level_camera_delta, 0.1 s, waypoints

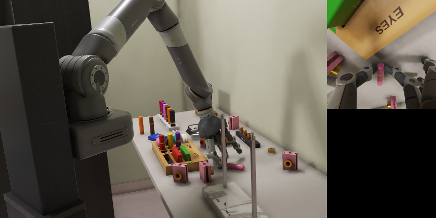R 173 567 1397, 24 96 -17, 51 2 86, 15, tips 0 -22 176, 30 106 170, 0 16 178, -30 108 170. Base. Camera 593, -2 24 97, 100 8 0

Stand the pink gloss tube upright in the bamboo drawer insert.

R500484500500500499485t500505499i500492504m500494498r500494503 B500500500
